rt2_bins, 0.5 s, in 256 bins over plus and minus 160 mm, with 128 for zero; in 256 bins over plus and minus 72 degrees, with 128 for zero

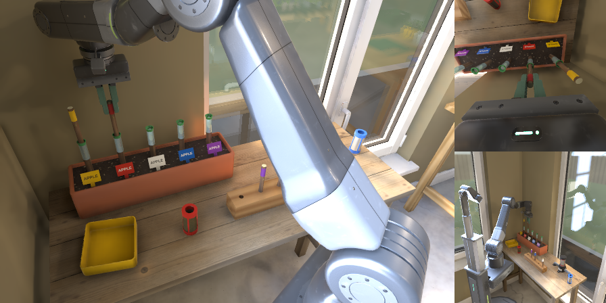R 703 38 276, 0 0 -100, 40 92 0, 12. Base. Camera 64 338 684, 51 -59 -63, -73 -68 4

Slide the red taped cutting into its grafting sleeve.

0 128 128 129 128 128 128 183 128 128 128
